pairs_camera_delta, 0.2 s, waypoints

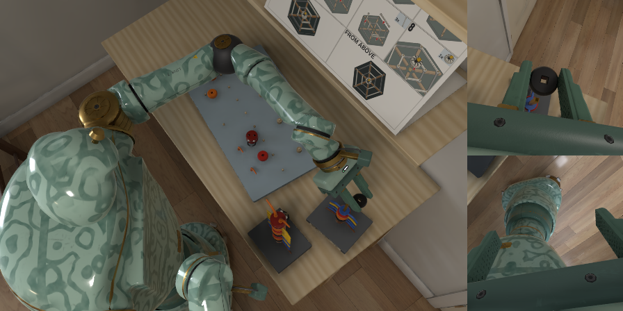R -24 284 860, 11 39 92, 10 91 -40, 110. L 283 99 920, 59 70 40, -68 70 -22, 31. Base. Camera 1187, -11 -38 -92

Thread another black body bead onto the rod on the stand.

R: position x=+0 y=-1 z=+0 | L: position x=-10 y=-11 z=+9 rotation rx=-0.6 ry=-0.3 rz=-1.4 grip=-10 | base forward=+0 left=+0 turn_left=+0.0
